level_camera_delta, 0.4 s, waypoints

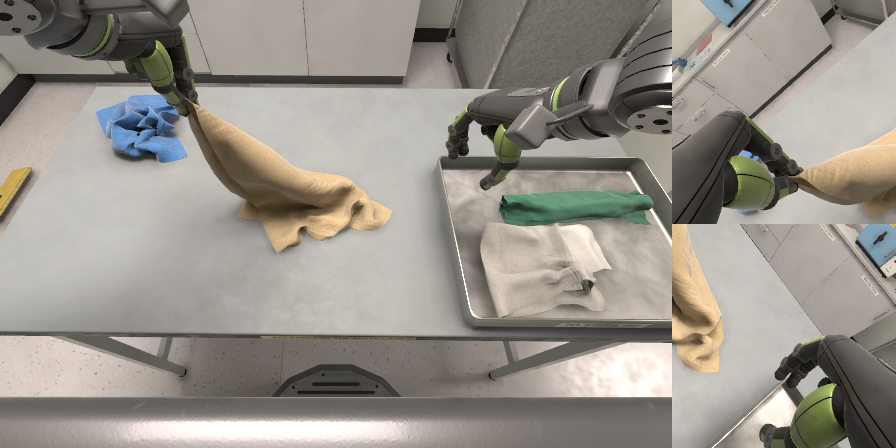R 188 336 305, 0 100 2, -41 -2 91, 46, tips 15 16 125, 24 77 125, 6 77 125, -10 40 66, -22 39 59. L -196 274 356, 0 100 5, -10 5 -99, 0, tips 14 -41 125, 25 -46 124, 8 -50 125, -10 -43 56, -22 -41 51. Base. Head 0 58. Camera 1328, 0 85 53, 100 0 0

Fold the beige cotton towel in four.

R500500500500500500501t500500500i500500500m500501500r500500500l500500499 L456546499498500500500t505469486i493512495m497514492r500500500l500500500 B500500500
